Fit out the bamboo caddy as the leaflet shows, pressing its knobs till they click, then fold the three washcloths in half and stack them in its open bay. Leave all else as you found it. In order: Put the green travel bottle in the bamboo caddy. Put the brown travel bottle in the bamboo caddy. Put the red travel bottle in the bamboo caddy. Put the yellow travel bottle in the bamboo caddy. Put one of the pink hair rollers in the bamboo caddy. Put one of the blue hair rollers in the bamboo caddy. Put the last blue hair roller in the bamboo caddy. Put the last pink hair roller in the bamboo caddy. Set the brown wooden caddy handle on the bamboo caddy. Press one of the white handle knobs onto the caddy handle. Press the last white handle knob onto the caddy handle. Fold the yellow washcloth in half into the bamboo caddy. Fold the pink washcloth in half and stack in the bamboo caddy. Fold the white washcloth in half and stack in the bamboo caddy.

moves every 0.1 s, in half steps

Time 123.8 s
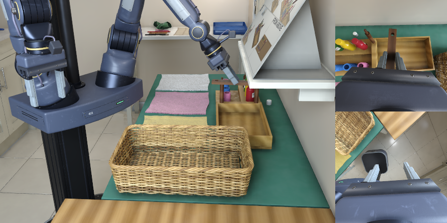C522 R415583483500600500433500426070e378492544 L556608586557581486478500403023e474500607

L528486555502484500500
L524492543502490500500
L515494529500494500500
L507494518500496500500
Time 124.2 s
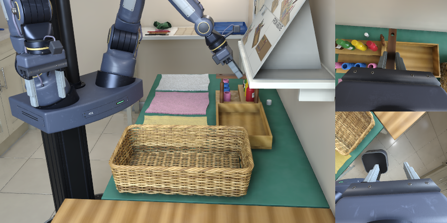C522 R415583483500600500433500426070e378492544 L561606596558581492486500401023e475500608

L504496510
L502498504500498500500
hold
hold
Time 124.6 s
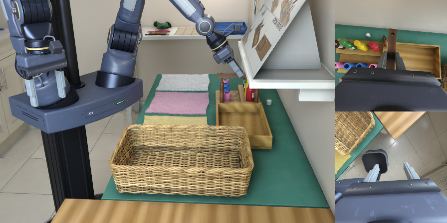C522 R415583483500600500433500426070e378492544 L562605597558581493488500401023e475500608

hold
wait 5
L500500508
L501502516498500498500
L503502522
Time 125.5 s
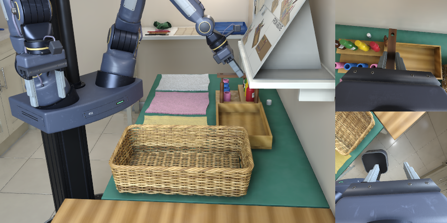C522 R415583483500600500433500426070e378492544 L563606599559581492488500401023e476500610

L505502528498498500500
L505504526
L503504520
L501504512
